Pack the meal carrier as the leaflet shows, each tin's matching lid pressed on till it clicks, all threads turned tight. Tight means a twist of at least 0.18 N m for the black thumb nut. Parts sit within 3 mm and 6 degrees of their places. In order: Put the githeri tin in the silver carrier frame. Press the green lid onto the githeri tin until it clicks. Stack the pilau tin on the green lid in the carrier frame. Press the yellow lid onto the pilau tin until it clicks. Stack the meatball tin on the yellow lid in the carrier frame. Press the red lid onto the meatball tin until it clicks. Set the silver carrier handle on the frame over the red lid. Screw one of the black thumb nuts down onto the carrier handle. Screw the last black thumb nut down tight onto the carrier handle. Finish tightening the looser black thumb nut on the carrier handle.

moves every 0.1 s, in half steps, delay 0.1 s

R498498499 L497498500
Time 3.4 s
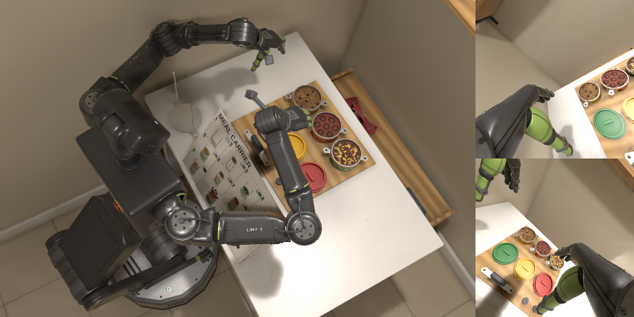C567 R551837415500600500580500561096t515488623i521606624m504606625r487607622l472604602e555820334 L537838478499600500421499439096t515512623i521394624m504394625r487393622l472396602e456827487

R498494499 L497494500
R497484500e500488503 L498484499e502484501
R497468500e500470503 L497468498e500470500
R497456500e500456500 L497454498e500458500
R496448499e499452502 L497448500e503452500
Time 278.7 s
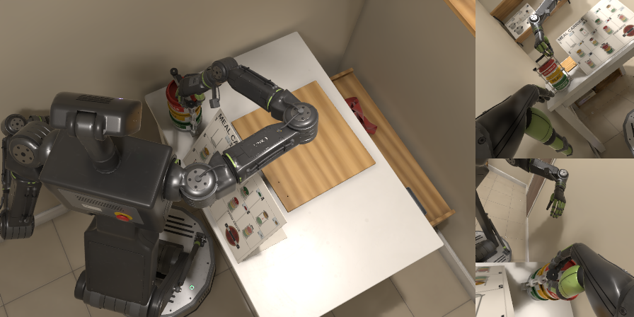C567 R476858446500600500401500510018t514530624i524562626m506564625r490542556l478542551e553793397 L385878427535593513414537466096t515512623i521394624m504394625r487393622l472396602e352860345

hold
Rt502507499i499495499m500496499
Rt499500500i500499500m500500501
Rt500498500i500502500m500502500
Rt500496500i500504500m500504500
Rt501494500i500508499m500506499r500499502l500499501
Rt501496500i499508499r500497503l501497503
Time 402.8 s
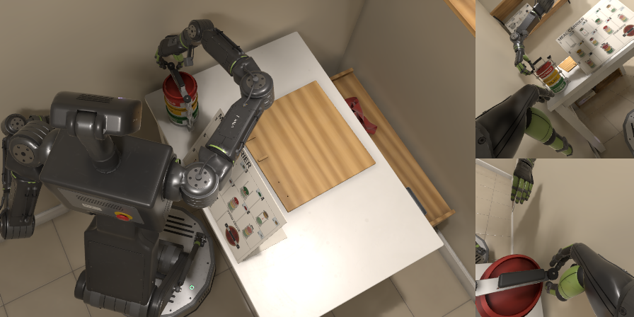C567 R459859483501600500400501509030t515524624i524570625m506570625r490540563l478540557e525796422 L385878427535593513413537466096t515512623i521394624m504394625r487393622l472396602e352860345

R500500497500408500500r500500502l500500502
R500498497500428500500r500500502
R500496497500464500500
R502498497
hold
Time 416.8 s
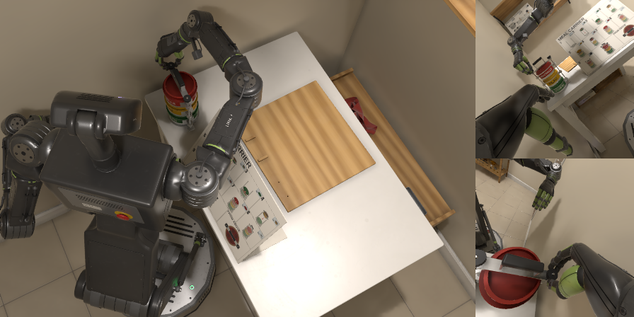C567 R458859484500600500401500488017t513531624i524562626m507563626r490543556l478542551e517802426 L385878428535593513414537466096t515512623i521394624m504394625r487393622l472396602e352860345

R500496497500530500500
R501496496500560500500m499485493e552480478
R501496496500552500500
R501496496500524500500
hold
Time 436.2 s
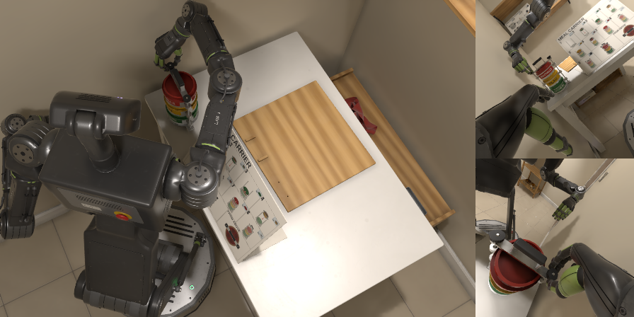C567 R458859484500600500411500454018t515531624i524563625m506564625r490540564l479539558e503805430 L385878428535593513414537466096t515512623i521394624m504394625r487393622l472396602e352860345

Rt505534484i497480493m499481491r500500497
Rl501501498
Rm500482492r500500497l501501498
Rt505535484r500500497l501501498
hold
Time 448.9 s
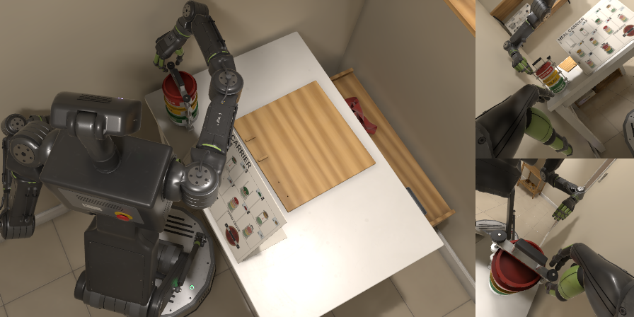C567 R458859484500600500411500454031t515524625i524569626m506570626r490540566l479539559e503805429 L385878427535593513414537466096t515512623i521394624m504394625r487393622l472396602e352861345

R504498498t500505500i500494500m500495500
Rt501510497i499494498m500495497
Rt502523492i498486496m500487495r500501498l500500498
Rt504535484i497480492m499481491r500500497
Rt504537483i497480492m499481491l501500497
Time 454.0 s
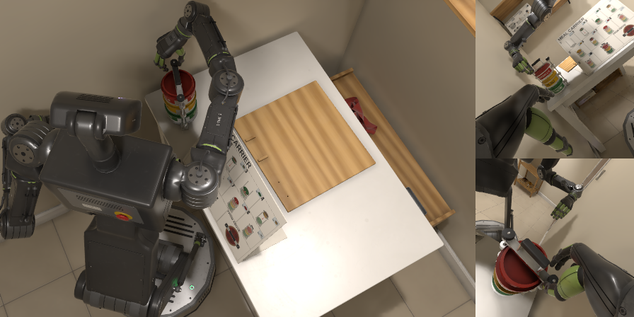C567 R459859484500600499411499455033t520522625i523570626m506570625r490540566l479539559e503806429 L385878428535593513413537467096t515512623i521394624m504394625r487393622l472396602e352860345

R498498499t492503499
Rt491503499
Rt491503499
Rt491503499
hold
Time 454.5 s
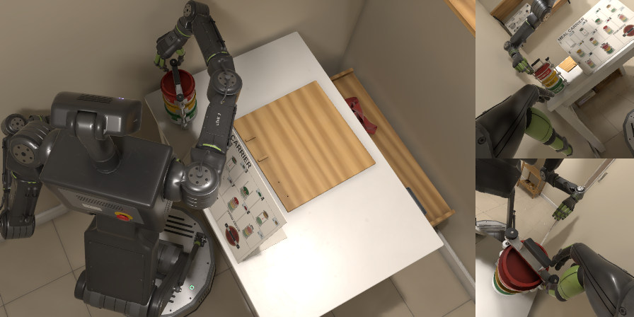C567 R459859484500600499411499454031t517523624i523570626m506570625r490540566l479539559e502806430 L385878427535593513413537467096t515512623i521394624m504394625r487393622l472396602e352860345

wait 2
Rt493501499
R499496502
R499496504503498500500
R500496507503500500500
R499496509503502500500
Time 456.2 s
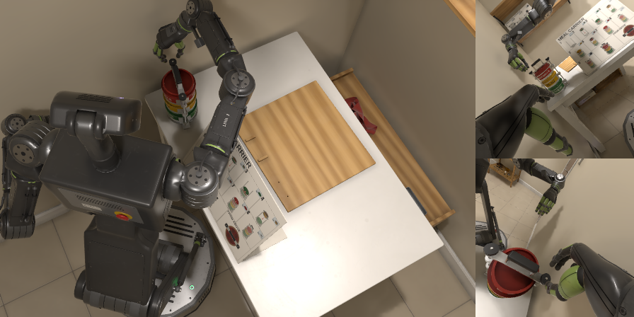C567 R459850486501600501402501481031t515524624i523570626m506570625r490540566l479539559e513803427 L385878427535593513414537466096t515512623i521394624m504394625r487393622l472396602e352860345

Re504494498
hold
R500496497
R501494496
R502482497
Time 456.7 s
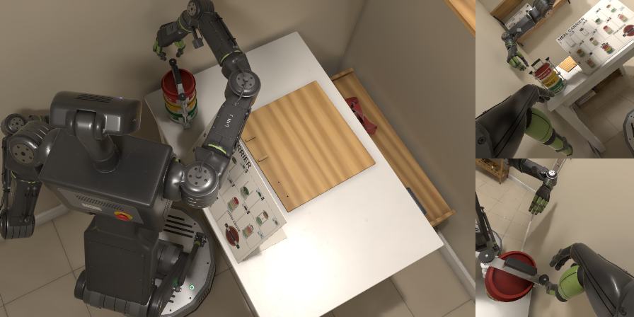C567 R459849486500600500401500487031t515524624i523570626m506570625r490540566l479539559e515801426 L385878428535593513414537467096t515512623i521394624m504394625r487393622l472396602e352860345

R503484500501498498500
R505502503500496497500
R505516503500494497500
R503520500
R501514498
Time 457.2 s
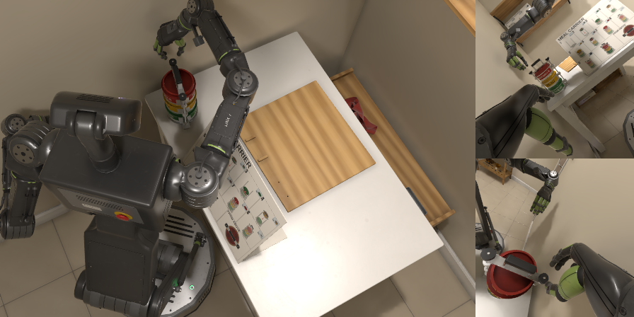C567 R460848487502600500401502484031t515524624i523570626m506570625r490540566l479539559e513801427 L385878427535593513414537466096t515512623i521394624m504394625r487393622l472396602e352860345

hold
hold
hold
R502508497
R502520497500500503500
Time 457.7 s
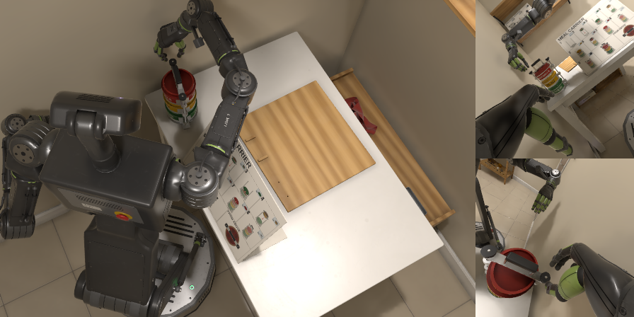C567 R460851487502600500401502483031t515524624i523570626m506570625r490540566l479539559e513802427 L385878427535593513414537467096t515512623i521394624m504394625r487393622l472396602e352860345

R502532497
R501534498
R500526497
R500514497
R502506497
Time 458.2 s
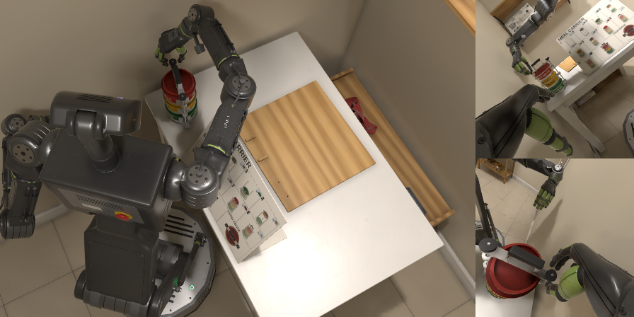C567 R459858487501600500401501483031t515524624i523570626m506570625r490540566l479539559e512806427 L385878428535593513414537466096t515512623i521394624m504394625r487393622l472396602e352860345

hold
hold
hold
R500496500t500511500i500488500m500488500
R500496503
Rt500511500i500494499m500492499
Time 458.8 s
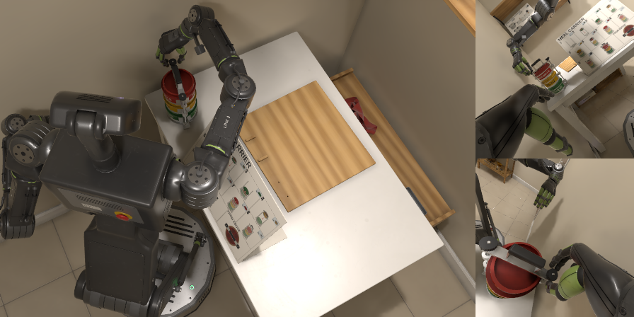C567 R460859487501600500401501483022t515528624i524565626m506565626r490540566l479539559e512807427 L385878427535593513414537466096t515512623i521394624m504394625r487393622l472396602e352860345

Rt501506498i499496498
Rt502520493i498489496m499491495r500500497l500500498
R503498500500500503500t503532486i497482494m499484492
Rt504535483i497480492m499482490r500500497l501500497
Rt504535484i496479492m499481491r500500497l501501497
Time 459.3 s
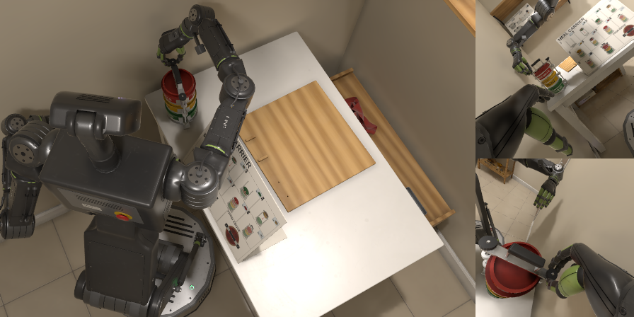C567 R460859488500600500401500483017t515531624i524563626m506563626r490540564l479539558e512807427 L385878427535593513414537466096t515512623i521394624m504394625r487393622l472396602e352860345

Ri496478492r500500497
Rr500500497l500500498
R500496500500504500500t505535483r500500497l500500498
R500498500500528500500
R501498498500548500500t505533485i497480492m502484492r500501497l500501498e558498477
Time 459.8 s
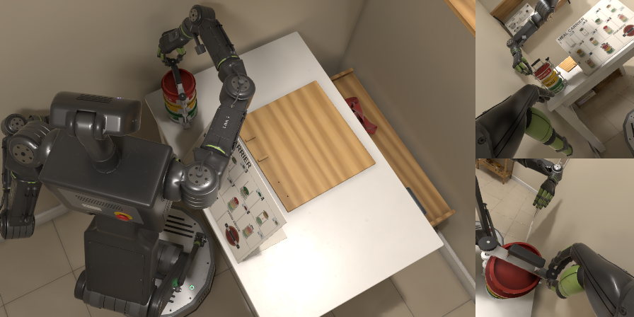C567 R460859488500600500401500486015t514531624i524562626m503561625r490540559l479540554e512807427 L385878427535593513414537467096t515512623i521394624m504394625r487393622l472396602e352860345

R502496497502538501500
Rt507531486i496481492m502485493l500501498
R501498498500504500500t508529488i496482493m500484493r500501499
Rl500501499
Rt508529488i496483493m499485493r499501499
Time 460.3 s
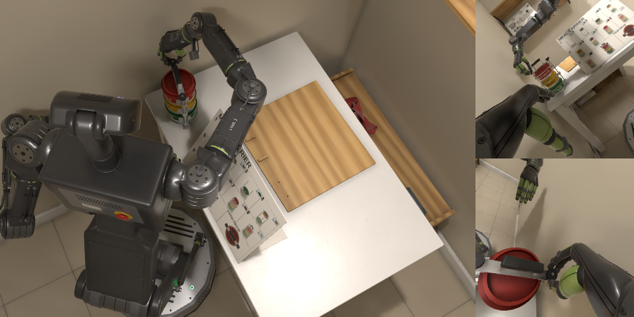C567 R460859488500600500400500508016t512531624i526561626m506562625r490541557l478541551e520807424 L385878428535593513414537466096t515512623i521394624m504394625r487393622l472396602e352860345

R501498498500504500500t509528489r499501499
R501498498500522500500m500486494
R500498497500538500500r500501499
R501496498500530500500t510528489
R501496498500512500500
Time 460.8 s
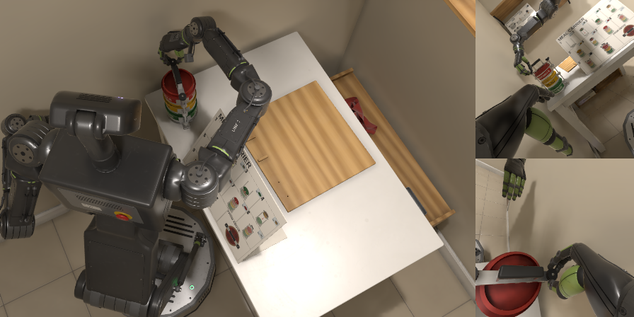C567 R459859487500600500403500525016t511531624i526561625m506563626r490542556l478542551e524807422 L385878427535593513414537467096t515512623i521394624m504394625r487393622l472396602e352860345

Rt511529488m499485493
hold
R501498498502504501500
R501498498500514500500t512529488
R501498498500524500500
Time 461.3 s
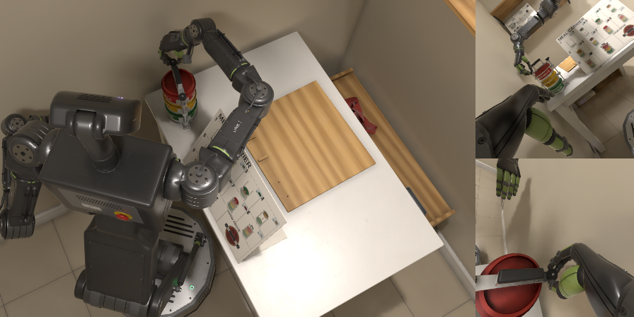C567 R459859487499600500404499529016t511531624i526561625m506563626r490543556l478542551e525806421 L385878427535593513414537466096t515512623i521394624m504394625r487393622l472396602e352860345

R500498500500520500500t513530488m499484493
hold
hold
R502498501500514500500t514530487i495484494e511484495
R500498500500526500500
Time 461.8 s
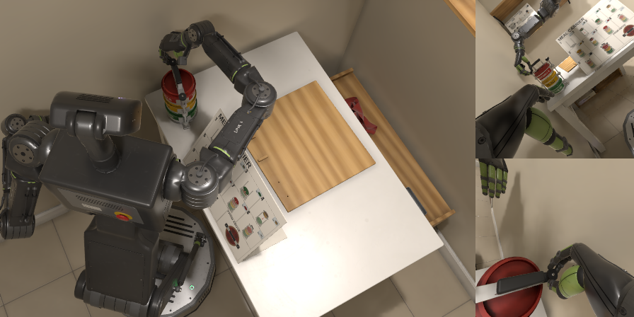C567 R459859487500600500408500539016t511531624i525560625m506563626r490543556l478542551e527806420 L385878427535593513414537467096t515512623i521394624m504394625r487393622l472396602e352860345

R501498498500520500500
Rt516531487
R502498501500504500500
hold
Rt518531487
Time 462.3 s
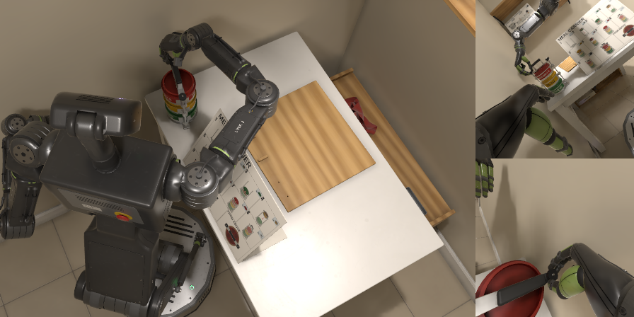C567 R459859487499600500413500549016t510531624i524560625m506563626r490543556l478542551e529803420 L385878427535593513413537467096t515512623i521394624m504394625r487393622l472396602e352861345

R502498501501504498500
R502498501501516498500
R502498501500526500500
R502498501500520500500
R503498500500510500500
Rt514531486i497487494
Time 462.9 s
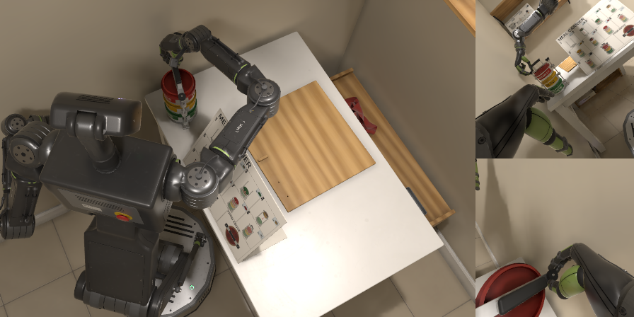C567 R459859487500600500419500558016t515530624i523559625m506563626r490543556l478542551e530801419 L385878427535593513414537467096t515512623i521394624m504394625r487393622l472396602e352861345

Rt492515493i499491496m500486494
Rt490509497i500491497m500491497
Rt493506498m500493497
Rt494499501i500496499m499500499r500499502l500499501
Rt491484504i501508500m500511501r500498506l500499503
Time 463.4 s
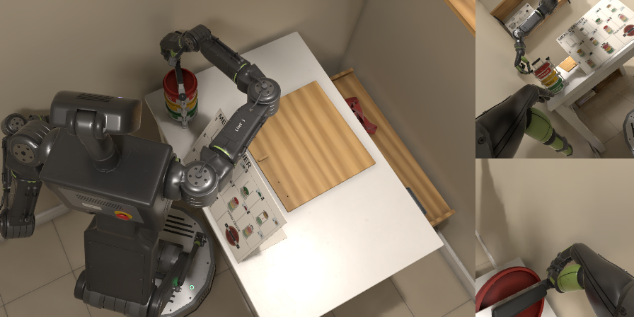C567 R459859488500600501420499560000t526549618i523556624m506553623r490543556l478542551e530801419 L385878428535593513414537466096t515512623i521394624m504394625r487393622l472396602e352861345

Rt489473506i501517501m500516502r500497507l501497506
Rt489473506i501515501m500515501r500499507l501498507
Rt490474504i501511501m500511501
Rt493481501i500504500m500505500r500501503
Rt495485500m500501500r500500502l500500501
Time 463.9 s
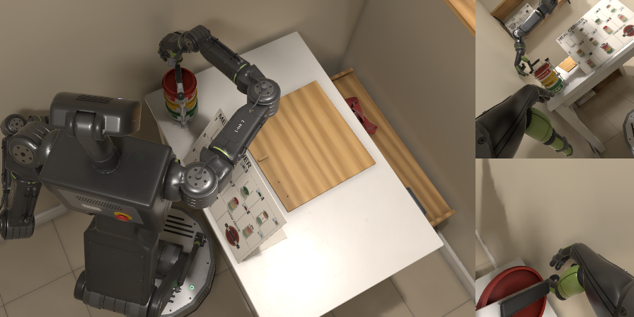C567 R459858488500600500420499560031t516526624i524571625m506572625r490540564l479539558e530801419 L385878427535593513414537466096t515512623i521394624m504394625r487393622l472396602e352861345

Rt498491499
Rt502504500
Rt503508500
hold
Rt502505500
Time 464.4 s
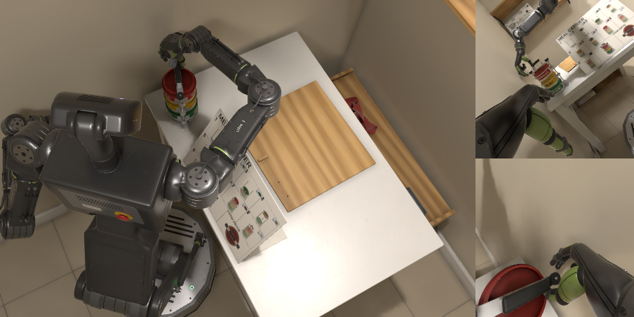C567 R460859487500600500420500560042t513516624i524573625m506573625r490540566l478539559e530801419 L385878427535593513413537467096t515512623i521394624m504394625r487393622l472396602e352861345

hold
Rt502503500
hold
R500496497
R500490497
R500484497
R500470497
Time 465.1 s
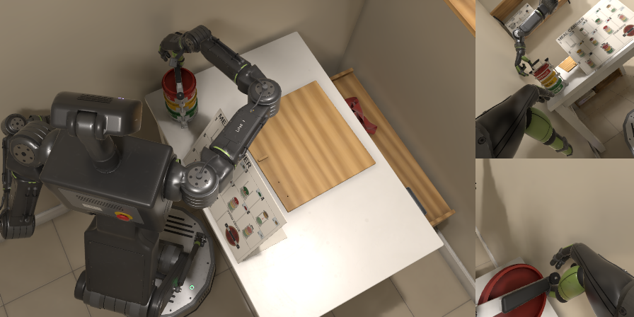C567 R460859488500600500420500560037t515521624i524573625m506573625r490540566l478539559e530801419 L385878427535593513413537467096t515512623i521394624m504394625r487393622l472396602e352861345

R500458497
R500448497
R502446497t500499500
R502454497
R501466498t499499500
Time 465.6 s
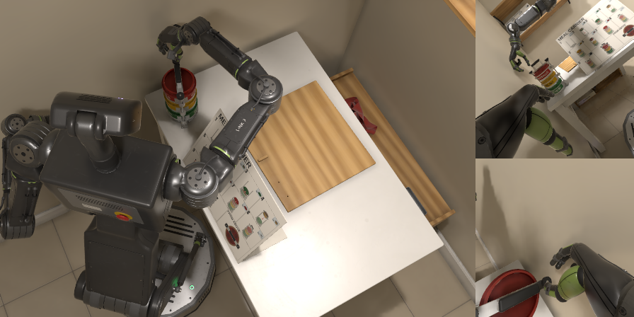C567 R459848487500600500420500560037t516522624i524573625m506573625r490540566l478539559e531796419 L385878427535593513414537466096t515512623i521394624m504394625r487393622l472396602e352861345

R501482498
R501492498
hold
hold
R503498490500490500500t500501500
R504498483500480500500t500505499i500498499m500497499r500500499
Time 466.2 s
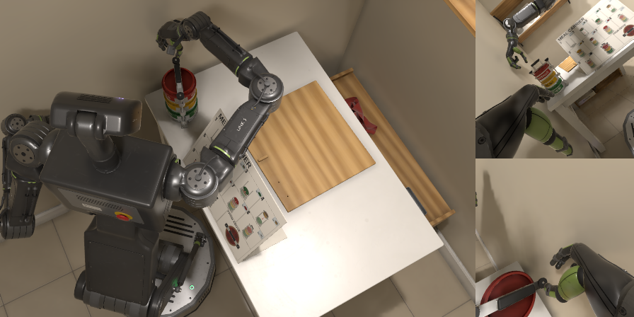C567 R459843488500600500420500560037t515521624i524573625m506573625r490540566l478539559e531794419 L385878427535593513414537467096t515512623i521394624m504394625r487393622l472396602e352861345

R510498473500466500500t500501500i501500500m500499500r499500500e508506496
R513498465500454500500t500505500i500498500m500498500r500500499
R512498462501448498500t501508499i500496500m500496499r500500497l501501498
R512500462500446500500t500499500i500499500m500499500r501500500l501500500
R513498460500446500500m500501500r500500501
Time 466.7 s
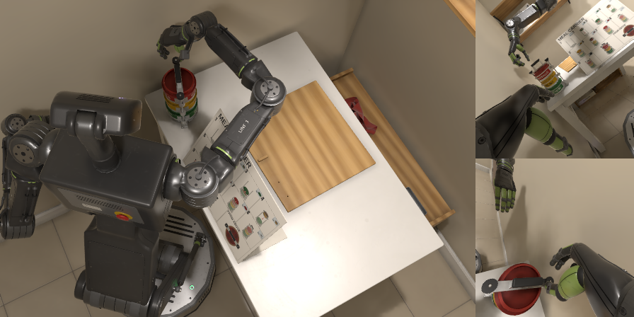C567 R462843481501600500405500530030t515526624i524571625m506571625r490540565l479539559e532797418 L385878427535593513414537466096t515512623i521394624m504394625r487393622l472396602e352860345

R512500462500448500500m500502501
R510510468500456500500l500500501
R506522475498466499500
R503534485498482499500e492514504
R502538494e498512499
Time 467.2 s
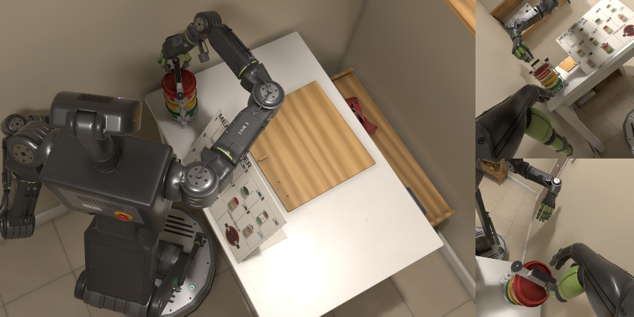C567 R464846472500600500401500487033t515523624i524571625m506571625r490540566l479539560e531802418 L385878427535593513414537466096t515512623i521394624m504394625r487393622l472396602e352860345

R502528497
R502518497
hold
R501500498
hold
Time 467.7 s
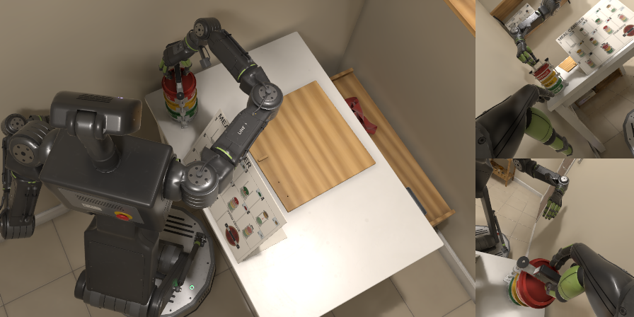C567 R465853471501600500401501485033t515523624i524571625m506571625r490540566l479539560e531804418 L385878427535593513414537466096t515512623i521394624m504394625r487393622l472396602e352860345

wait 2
Rt500505500i500496500m500495500
hold
Ri500496500m500495500
Rt500504500i500496500m500495500
Ri500496500m500495500
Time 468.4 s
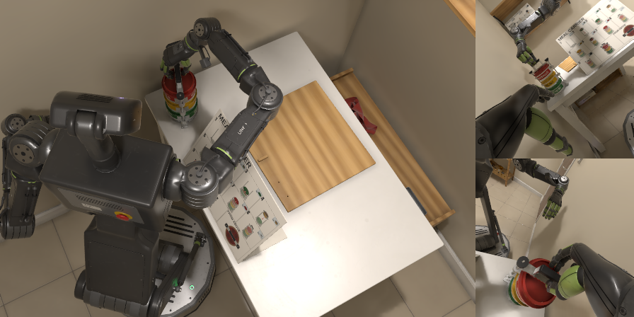C567 R465853471501600500401501485024t515527624i524567625m506566625r490540566l479539560e531804418 L385878427535593513414537466096t515512623i521394624m504394625r487393622l472396602e352860345

Rt500503500i500496500m500495500
Rt500503500i500496500m500495500
Rt500504500i500496500m500495500
Rt500499500i500495500m500500499
Ri500495500m500500499
Rt501508498i499497499m500494498l500500499
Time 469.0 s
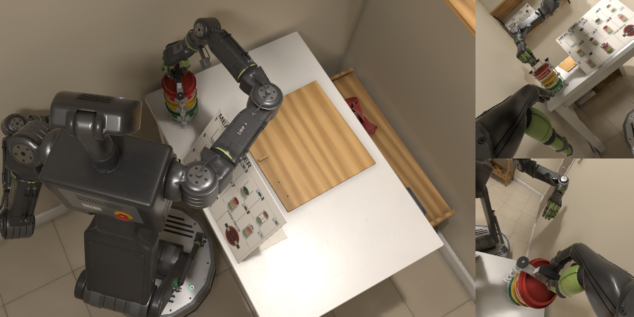C567 R464853471501600500401501485016t515530625i524561626m506561626r490540566l479539560e531804418 L385878427535593513414537466096t515512623i521394624m504394625r487393622l472396602e352860345

Rt502523492i498491496m499487495r500500497l500500498
Rt504535485i497484493m499482492l501500497
Rt504536483i497483492m499481490r500500497
Rr500500497l501501497
Rr500500497
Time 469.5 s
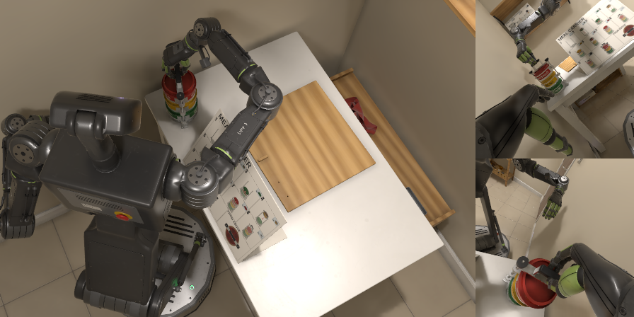C567 R464853472501600500401501485012t516532624i525559625m508559625r490540563l479539557e531804418 L385878428535593513414537466096t515512623i521394624m504394625r487393622l472396602e352860345

Rl500500498
Rr500500497l500500498
hold
Ri496484493r500501497l500501498
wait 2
Rt504535483r500501499l500501499
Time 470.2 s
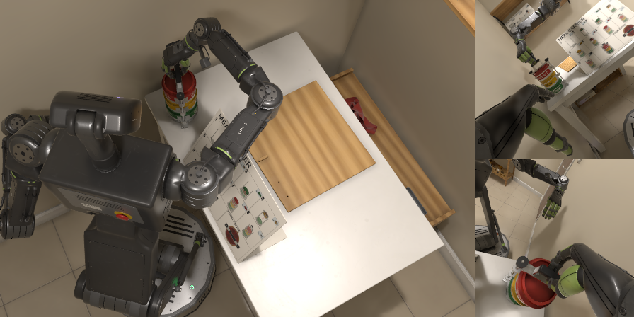C567 R464853472501600500401501485012t516533624i524559625m509559625r490541557l479540552e531804418 L385878428535593513414537466096t515512623i521394624m504394625r487393622l472396602e352860345

hold
Rm495480489l500501499
Rr499501499l500501499
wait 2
R501496496
R501494496
R501492496
R501488496i497485494r500501499
R501486496
R501484496
R501480496m495479488
R500478497
hold
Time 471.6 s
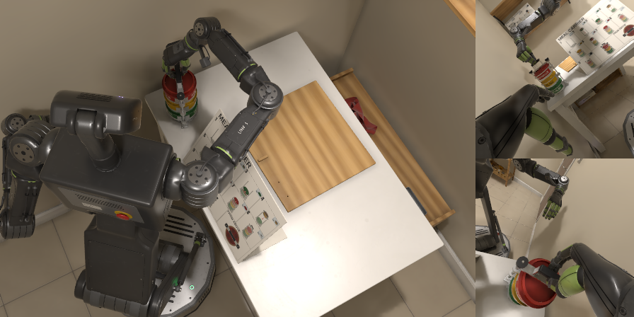C567 R465852471501600499401501485012t516532624i524559625m509559625r490543556l478542551e531804418 L385878428535593513414537466096t515512623i521394624m504394625r487393622l472396602e352860345

R498478499i497483493m499482491
hold
hold
hold
hold
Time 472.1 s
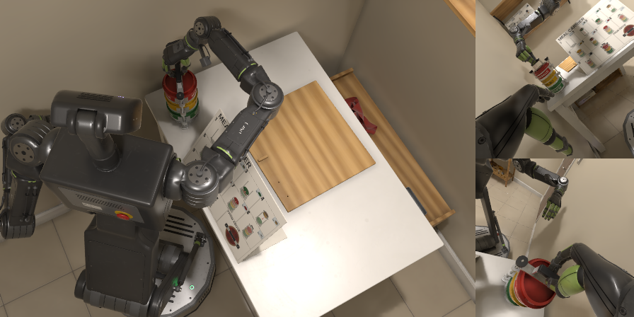C567 R465852472501600500401501485012t517532624i523559625m510558626r490543556l478542551e531804418 L385878428535593513413537467096t515512623i521394624m504394625r487393622l472396602e352860344

hold
hold
hold
hold
hold
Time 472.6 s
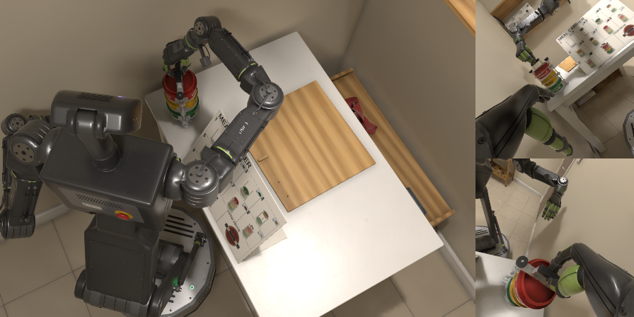C567 R465851472500600500401500485012t517532624i523559625m510558626r490543556l478542551e531804418 L385878428535593513414537466096t515512623i521394624m504394625r487393622l472396602e352860344

hold
hold
hold
hold
R502484494501496498500
